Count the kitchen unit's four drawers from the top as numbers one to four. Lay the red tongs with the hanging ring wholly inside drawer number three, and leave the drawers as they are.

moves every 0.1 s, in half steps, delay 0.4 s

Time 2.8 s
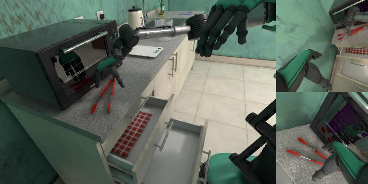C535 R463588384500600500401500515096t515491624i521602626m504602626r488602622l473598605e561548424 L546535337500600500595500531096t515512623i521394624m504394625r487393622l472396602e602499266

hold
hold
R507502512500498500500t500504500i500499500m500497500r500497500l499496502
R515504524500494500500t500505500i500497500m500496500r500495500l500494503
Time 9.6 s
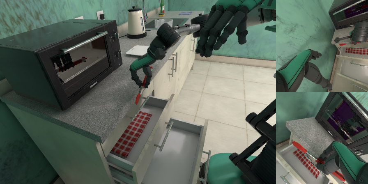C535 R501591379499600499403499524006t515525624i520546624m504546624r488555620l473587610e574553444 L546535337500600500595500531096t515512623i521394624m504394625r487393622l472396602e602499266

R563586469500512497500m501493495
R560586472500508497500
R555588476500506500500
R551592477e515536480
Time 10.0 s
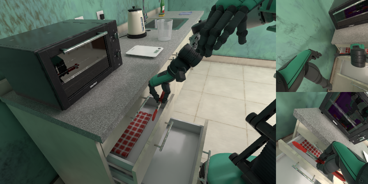C535 R517608371499600500406499534006t515525624i520546624m504546624r488555620l473587610e576560442 L546535337500600500595500531096t515512623i521394624m504394625r487393622l472396602e602499266

R546596478e514534479
R539598481t500521494i500493497m502493496e517536476
R533602486e518538475
R525602490e519536472
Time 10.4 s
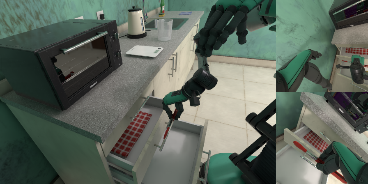C535 R529628366500600500408500539005t516525624i520546624m503545623r488555620l473587610e580569438 L546535337500600500595500531096t515512623i521394624m504394625r487393622l472396602e602499266

R518604493e519534469
R512600496500500500500e516532466
R507594499e513528466
R501582502
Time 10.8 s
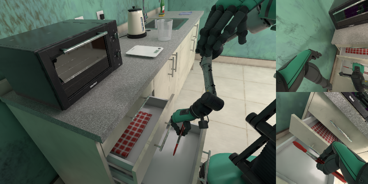C535 R536650362500600500408500539006t515525624i520546624m503546624r488555620l473587610e584577432 L546535337500600500595500531096t515512623i521394624m504394625r487393622l472396602e602499266

R498564501
R500542500m502492495
R501516502
hold
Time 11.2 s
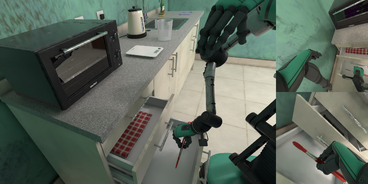C535 R538669362500600500408500539006t515525624i520546624m503546624r488555620l473588610e586582426 L546535337500600500595500531096t515512623i521394624m504394625r487393622l472396602e602499266

R498498501
hold
hold
hold
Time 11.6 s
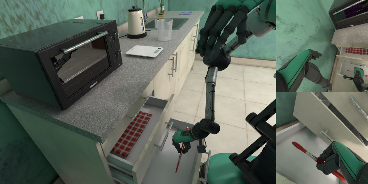C535 R538677362500600500408500539006t515525624i520546624m505546624r488555620l473588610e588585422 L546535337500600500595500531096t515512623i521394624m504394625r487393622l472396602e602499266

R500518500
R501542502
R501562502
R498572501
R498576501i500494498m500491494e508516440
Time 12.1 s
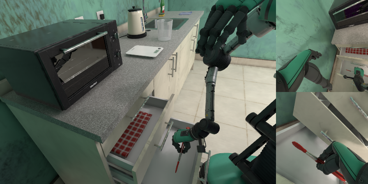C535 R538677362500600500408500539006t515525624i520546624m505546624r488555620l473588610e588585422 L546535337500600500595500531096t515512623i521394624m504394625r487393622l472396602e602499266

R500572503
R498558501
R501546502
R501532502
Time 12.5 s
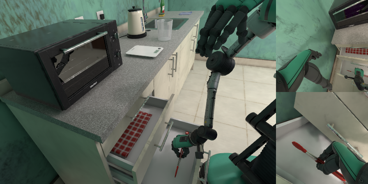C535 R537692362500600500408500539006t515525624i520546624m505546624r488555620l473588610e591590410 L546535337500600500595500531096t515512623i521394624m504394625r487393622l472396602e602499266

R501520502502500499500
R500512500
R500506500
R500502500
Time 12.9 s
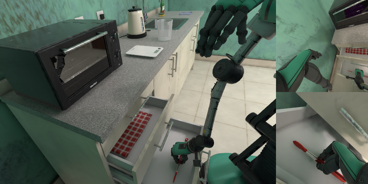C535 R537704362500600500408500539006t516526624i522547625m504546624r488555620l473588610e593592399 L546535337500600500595500531096t515512623i521394624m504394625r487393622l472396602e602499266

hold
hold
hold
hold
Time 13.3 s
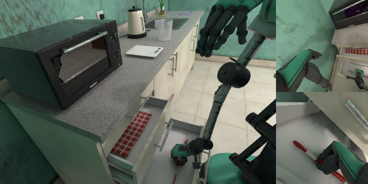C535 R537707362500600500408500539006t516526624i522547625m504546624r488555620l473588610e595592392 L546535337500600500595500531096t515512623i521394624m504394625r487393622l472396602e602499266

R500500500
R500502500
hold
hold
hold
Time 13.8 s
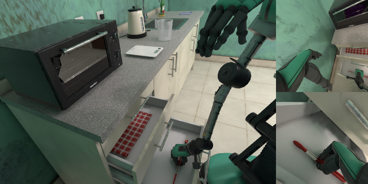C535 R537707363500600500408500539006t516526624i522547625m504546624r488555620l473588610e595592391 L546535337500600500595500531096t515512623i521394624m504394625r487393622l472396602e602499266

R500500500
R500502500500500503500
R500504500
R500498500500500500500
hold
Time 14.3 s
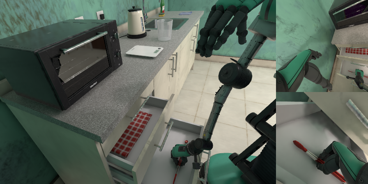C535 R537708362500600500408500539006t516526624i522547625m504546624r488555620l473588610e595591390 L546535337500600500595500531096t515512623i521394624m504394625r487393622l472396602e602499266

Rt499521493i498492496
hold
hold
hold
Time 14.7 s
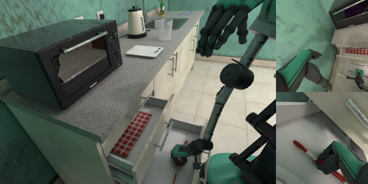C535 R537708362499600500408499539006t516526624i522547625m504546624r488555620l473588610e595591389 L547535337500600500595500531096t515512623i521394624m504394625r487393622l472396602e602499266

R500500500t499517495i499492497m501492495
Rt500507499i500497499m500496498l500501500
Rt500499500i501500500m501500500
Rt500499500i500501500m501501500r500501500
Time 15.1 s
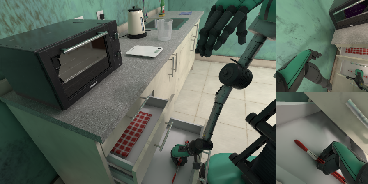C535 R537708362499600500408499539005t516527624i521548625m504546624r488555620l473588610e595592390 L546535337500600500595500531096t515512623i521394624m504394625r487393622l472396602e602499266

Rt500499500i500502500m500502500r500503500l500502499
Rt500500499i500503500m500502500r500504500l500503499
Rt500499499i500505499m501505499r500505500l500504499
Rt499494499i500516500m501514500r500511501l500509496
